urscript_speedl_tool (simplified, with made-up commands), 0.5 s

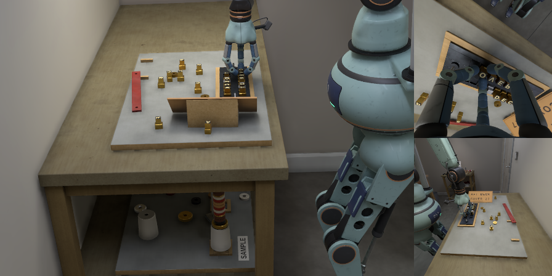R 69 668 1594, -1 100 0, -3 0 -100, 19, tips 0 -17 147, 15 8 147, -16 9 147. Base. Camera 722, -2 49 87, 100 4 0

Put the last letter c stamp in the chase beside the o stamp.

speedl(in_tool([0.000, 0.000, -0.004, 0.00, 0.00, 0.00]), a=5)
rq_move(216)
set_thumb([0.000, 0.000, 0.000])
set_index([0.000, 0.000, 0.000])
set_middle([0.001, 0.000, -0.002])
set_base([0.000, 0.000, 0.000])
